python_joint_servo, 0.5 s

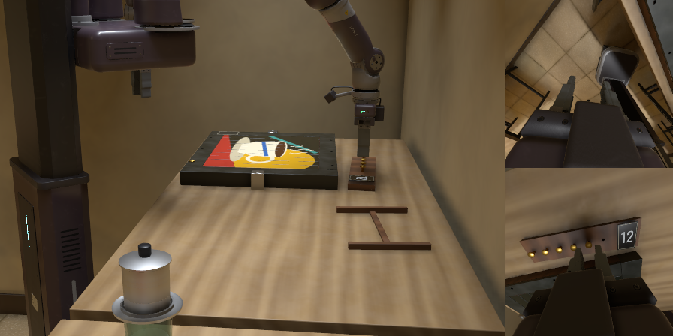R joints 5 78 15 49 0 38 39, 567 -236 71, 0 0 -100, -70 -71 0, 24. L joints 43 23 45 116 -1 -3 -42, 239 356 172, 0 0 -100, 0 -100 0, 50. Torso joints 889. Base. Camera -529 -1384 456, 53 80 -26, 83 -55 0
right.servo_j([0.095, 1.354, 0.257, 0.860, 0.001, 0.669, 0.679])
right.gripper.move(0.024)
left.servo_j([0.754, 0.396, 0.780, 2.016, -0.021, -0.055, -0.732])
left.gripper.move(0.050)
torso.move(0.889)
base.move(0.000, 0.000, 0.000)

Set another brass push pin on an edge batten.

right.servo_j([0.095, 1.492, 0.221, 0.754, -0.001, 0.667, 0.683])
left.servo_j([0.754, 0.396, 0.780, 2.016, -0.022, -0.056, -0.731])
